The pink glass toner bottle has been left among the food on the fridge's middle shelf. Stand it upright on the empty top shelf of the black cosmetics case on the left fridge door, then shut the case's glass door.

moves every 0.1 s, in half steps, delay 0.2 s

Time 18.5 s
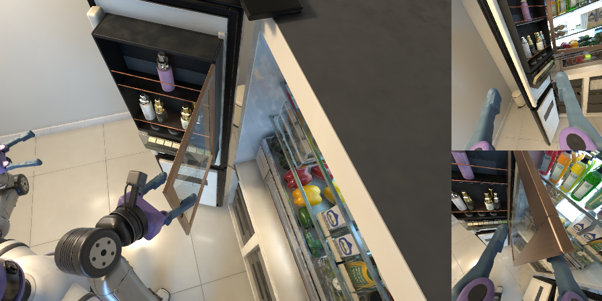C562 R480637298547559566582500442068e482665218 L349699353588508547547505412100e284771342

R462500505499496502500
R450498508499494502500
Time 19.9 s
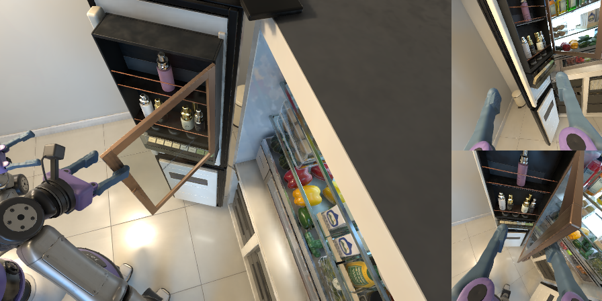C562 R436637315530559575592501462068e465656233 L349698353588508547547505412100e284771342

R430500579507482498500
R437498585509482496500
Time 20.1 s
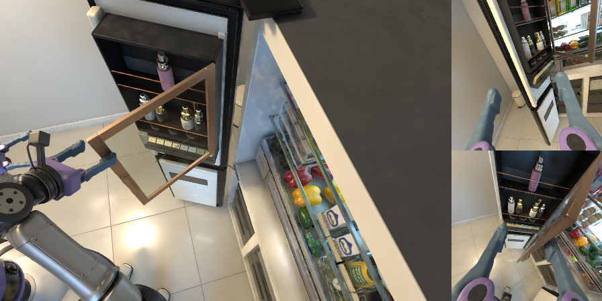C562 R428637323526558577594501467068e460655239 L349698353588508547547505412100e284771342

R444500589509482496500
R454500591509482496500
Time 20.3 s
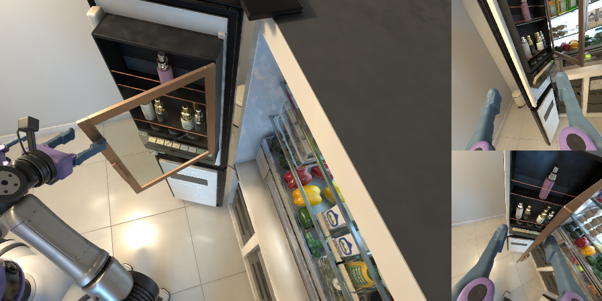C562 R420637333521555581597501474068e455655245 L349699353588508547547505412100e284771342

R459500593511482497500
R470500591511482497500
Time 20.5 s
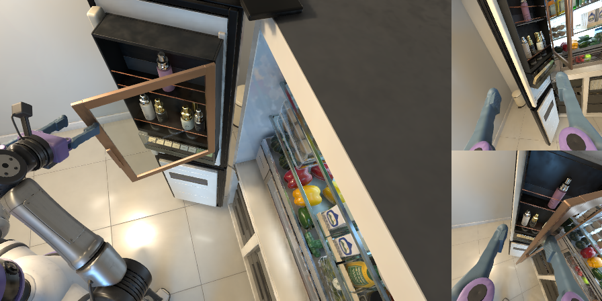C562 R415637343517553583598500480068e451656252 L349699353588508547547505412100e284771342

R478500585511484497500
R485500581513486497500
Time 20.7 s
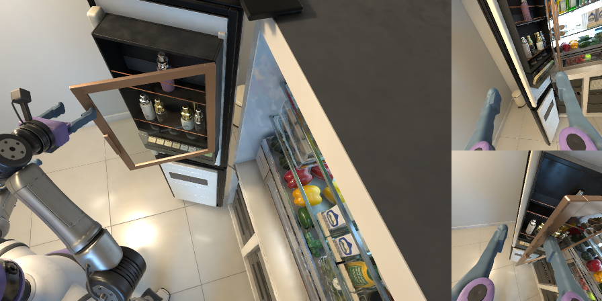C562 R411637353512549586599499487068e447658258 L349699353588508547547505412100e284771342

R491500574511486499500
R497498567511486499500
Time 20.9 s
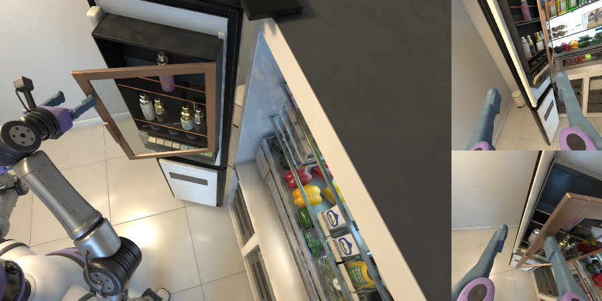C562 R409637362507546589600499492068e443661262 L349699353588508547547505412100e284771342

R500498562511488499500
R504500555511490499500
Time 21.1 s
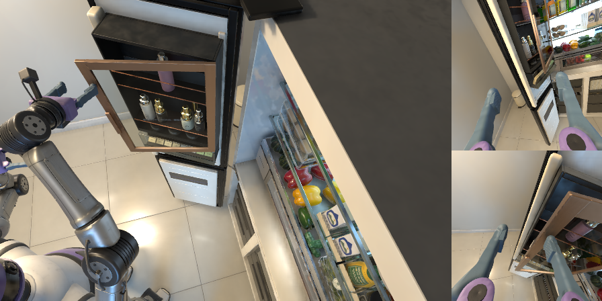C562 R408637370503542591600499498068e441663267 L349699353588508547547505412100e284771342

R504500549509490498500
R506500541509492498500
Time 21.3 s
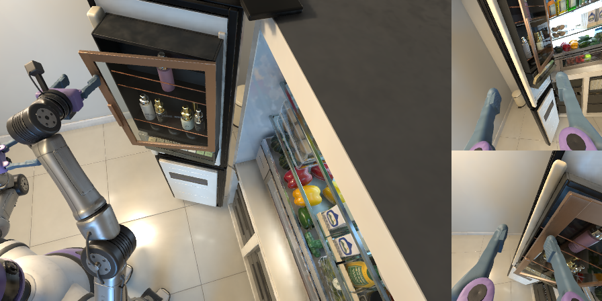C562 R409637376499539592600498502068e438666270 L349699353588508547547505412100e284771342

R506500534507494498500
R506498526506494500500
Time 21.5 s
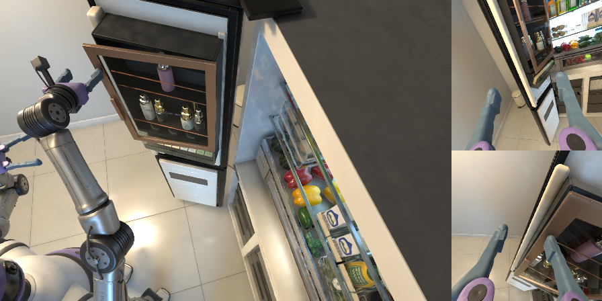C562 R409637381496537593600497505068e436668272 L349699353588508547547505412100e284771342

R503500521
R504500517504498499500
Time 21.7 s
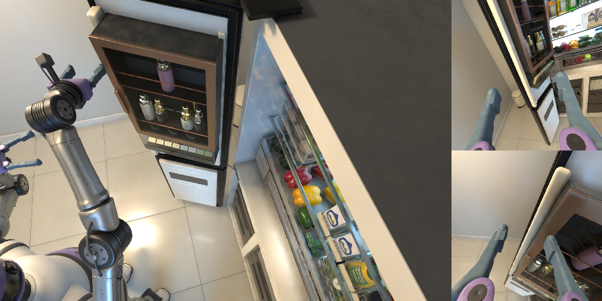C562 R410637384494535594600497507068e434669274 L349699353588508547547505412100e284771342

R500500515
R504500507502498501500
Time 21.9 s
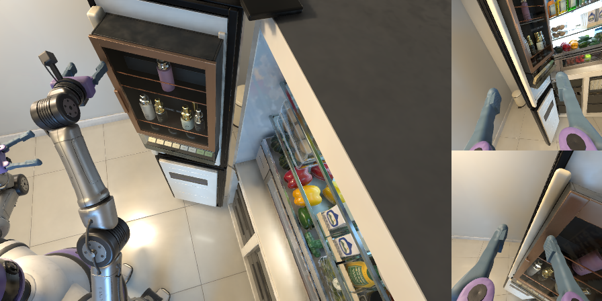C562 R410637386493533594600496508068e432670275 L349699353588508547547505412100e284771342

hold
R502500501
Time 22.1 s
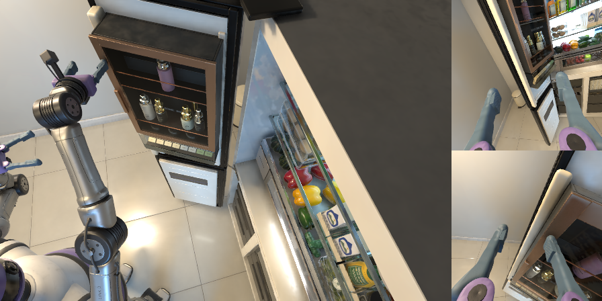C562 R410637387493533594600496509068e432670276 L349698353588508547547505412100e284771342

hold
hold
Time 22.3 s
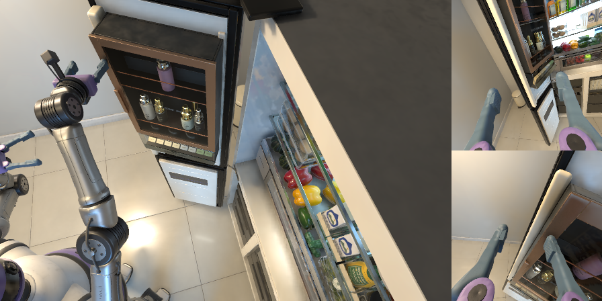C562 R410637387493533594600497509068e432670276 L349698353588508547547505412100e284771342

R497498487
R492498473500500500505
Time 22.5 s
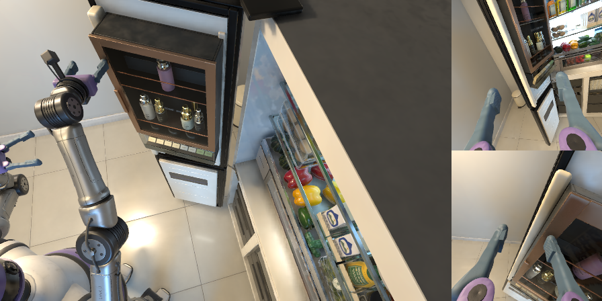C562 R410637387493533594600497509068e432670276 L349698353588508547547505412100e284771342

R494500461
R493500457500500500514
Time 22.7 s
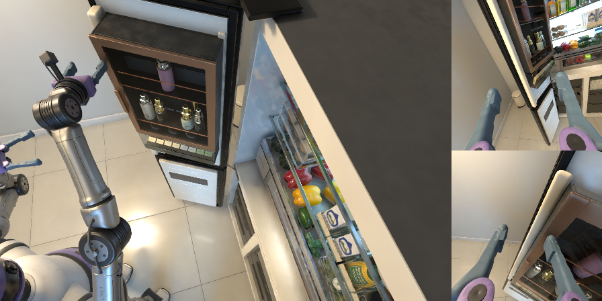C562 R410637384493533594600497509068e437669274 L349699353588508547547505412100e284771342

R494500453
R495502447498500499511
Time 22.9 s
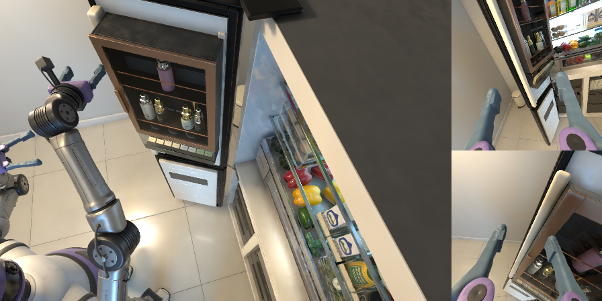C562 R409637379493532594600496509082e443668271 L349698353588508547547505412100e284771342

R497502439
R499500434500498500507
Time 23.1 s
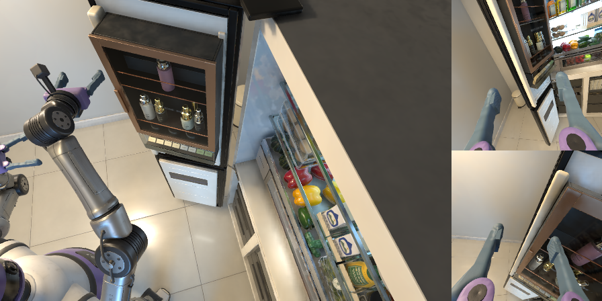C562 R408637374493532594600496509093e448666267 L349699353588508547547505412100e284771342

R501500440
R501500455
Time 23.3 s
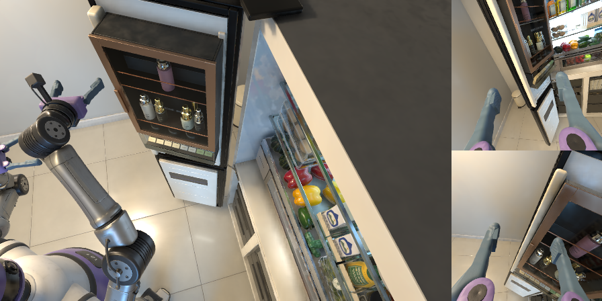C562 R408637366493532594600496509100e454665263 L349699353588508547547505412100e284771342

R500500477
R500500494
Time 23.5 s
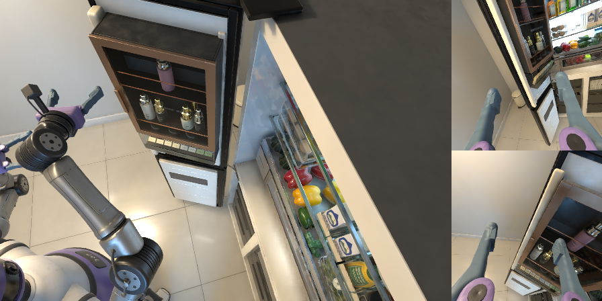C562 R409637361493532594600496509100e458664260 L349698353588508547547505412100e284771342

hold
hold
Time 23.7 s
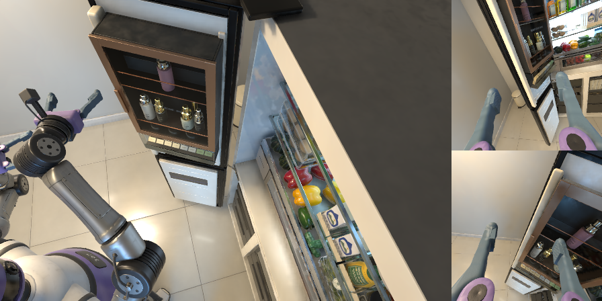C562 R408637360492532594599496509100e458664259 L349698353588508547547505412100e284771342

hold
hold
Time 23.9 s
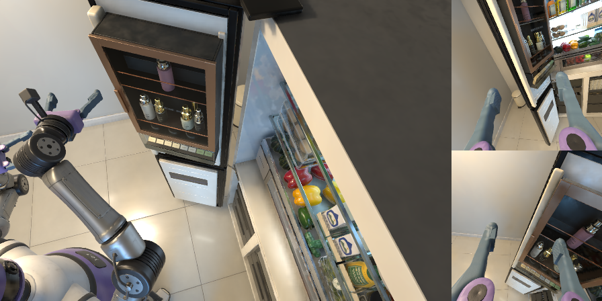C562 R409637360492532594599496509100e458664259 L349699353588508547547505412100e284771342

hold
hold
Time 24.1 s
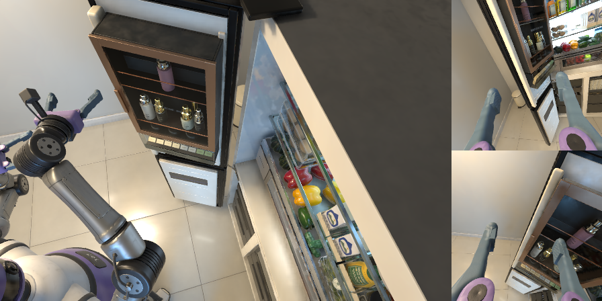C562 R409637360492532594599496509100e458664259 L349698353588508547547505412100e284771342

hold
hold
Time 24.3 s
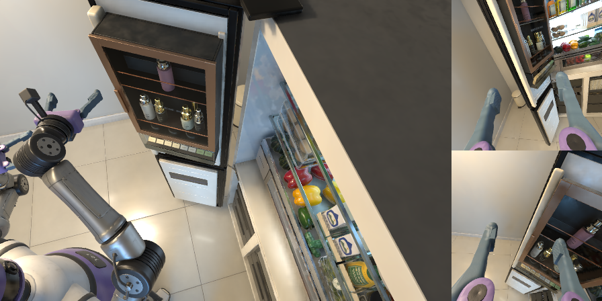C562 R408637360492532594599496509100e458664259 L349699353588508547547505412100e284771342

done
